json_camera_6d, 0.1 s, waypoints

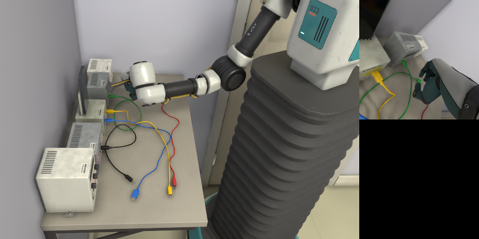R -183 -95 1186, -3 58 81, -48 -72 50, 8, tips 17 30 107, 18 64 108, 7 43 75, -10 41 66, -22 39 60. Base. Camera 786, 9 -76 -65
{"arm": {"position": [-0.183, -0.095, 1.186], "rotation": [-0.879, 0.372, -0.298, -0.476, -0.723, 0.501], "gripper": 0.008, "thumb": [0.017, 0.030, 0.107], "index": [0.018, 0.064, 0.108], "middle": [0.007, 0.043, 0.075], "ring": [-0.010, 0.041, 0.066], "little": [-0.022, 0.039, 0.060]}, "base": [0.000, 0.000, 0.000]}

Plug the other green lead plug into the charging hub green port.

{"arm": {"position": [-0.183, -0.096, 1.186], "rotation": [-0.420, 0.734, -0.534, -0.907, -0.355, 0.226], "gripper": 0.009, "thumb": [0.017, 0.030, 0.107], "index": [0.017, 0.065, 0.108], "middle": [0.007, 0.043, 0.074], "ring": [-0.010, 0.041, 0.065], "little": [-0.021, 0.039, 0.059]}, "base": [0.000, 0.000, 0.000]}
